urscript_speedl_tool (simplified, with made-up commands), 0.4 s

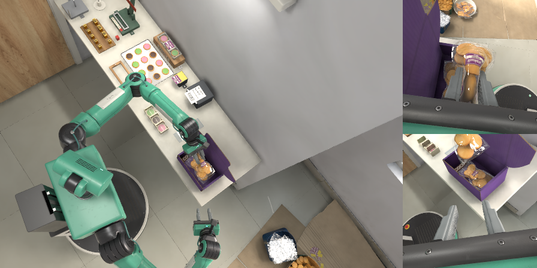R 237 1520 82, -2 64 77, 100 1 2, 40. L 223 1526 328, 37 76 -53, -82 -1 -58, 23. Base. Camera 1762, 14 95 29, 99 -15 0

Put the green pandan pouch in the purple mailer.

right: speedl(in_tool([0.000, 0.000, 0.000, 0.00, 0.00, 0.00]), a=5)
right: rq_move(163)
left: speedl(in_tool([-0.077, 0.002, 0.079, 0.07, -0.08, -0.06]), a=5)
left: rq_move(204)
set_base([0.000, 0.000, 0.000])
